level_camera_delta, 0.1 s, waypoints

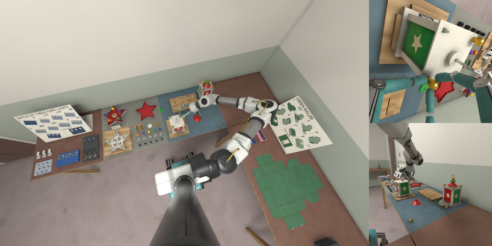R -36 969 452, -65 76 -1, -76 -65 0, 17, tips 0 -13 199, 15 7 200, -14 7 200. Base. Camera 1142, 0 93 36, 100 0 0

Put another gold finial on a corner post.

R500498500500500501502t500498500i500500500m500500500
